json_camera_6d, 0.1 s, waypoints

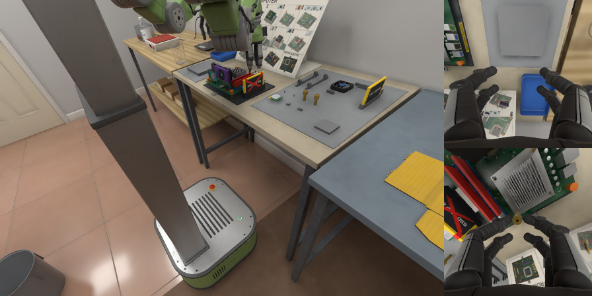R 135 -357 850, 13 74 66, -7 -66 75, 18, tips 18 -17 146, 18 17 146, -18 18 146, -18 -18 146. L -50 -553 999, 13 74 66, -56 -50 66, 72, tips 18 44 147, 18 -44 147, -18 -44 147, -18 44 147. Base. Camera 1193, -13 -74 -66
{"right": {"position": [0.135, -0.357, 0.850], "rotation": [-0.989, 0.141, 0.031, -0.071, -0.661, 0.747], "gripper": 0.018, "thumb": [0.018, -0.017, 0.146], "index": [0.018, 0.017, 0.146], "middle": [-0.018, 0.018, 0.146], "ring": [-0.018, -0.018, 0.146]}, "left": {"position": [-0.050, -0.553, 0.999], "rotation": [-0.819, 0.456, -0.348, -0.559, -0.497, 0.664], "gripper": 0.072, "thumb": [0.018, 0.044, 0.147], "index": [0.018, -0.044, 0.147], "middle": [-0.018, -0.044, 0.147], "ring": [-0.018, 0.044, 0.147]}, "base": [0.000, 0.000, 0.000]}

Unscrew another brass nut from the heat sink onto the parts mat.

{"right": {"position": [0.135, -0.351, 0.844], "rotation": [-0.940, -0.124, 0.317, 0.316, -0.664, 0.678], "gripper": 0.006, "thumb": [0.018, -0.012, 0.145], "index": [0.018, 0.012, 0.144], "middle": [-0.018, 0.012, 0.144], "ring": [-0.018, -0.012, 0.144]}, "left": {"position": [-0.049, -0.553, 0.998], "rotation": [-0.827, 0.449, -0.339, -0.548, -0.503, 0.669], "gripper": 0.072, "thumb": [0.018, 0.044, 0.147], "index": [0.018, -0.043, 0.147], "middle": [-0.018, -0.043, 0.147], "ring": [-0.018, 0.044, 0.146]}, "base": [0.001, 0.001, 0.000]}
